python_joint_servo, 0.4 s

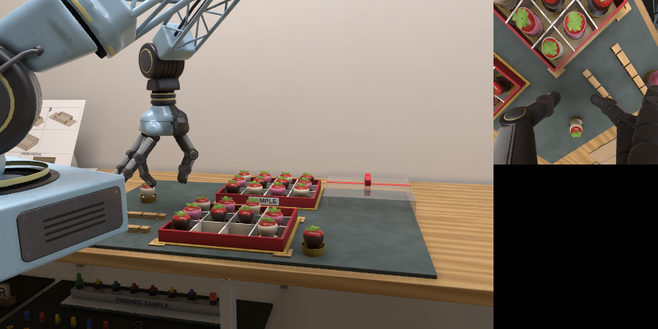R joints 35 55 73 123 -65 59 -79, 554 178 104, -2 0 -100, -90 43 1, 55, tips 0 -40 176, 30 123 159, 0 38 178, -30 120 161. Torso joints 548. Camera -206 -567 353, 81 54 -21, 55 -83 -2
arm.servo_j([0.609, 0.957, 1.272, 2.154, -1.134, 1.029, -1.373])
arm.gripper.move(0.055)
arm.move_thumb(0.000, -0.040, 0.176)
arm.move_index(0.030, 0.123, 0.159)
arm.move_middle(0.000, 0.038, 0.178)
arm.move_ring(-0.030, 0.120, 0.161)
torso.move(0.548)

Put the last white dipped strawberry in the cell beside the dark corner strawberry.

arm.servo_j([0.410, 1.023, 1.231, 1.987, -1.123, 1.078, -1.332])
arm.move_thumb(0.000, -0.041, 0.176)
arm.move_index(0.030, 0.125, 0.156)
arm.move_ring(-0.030, 0.125, 0.157)
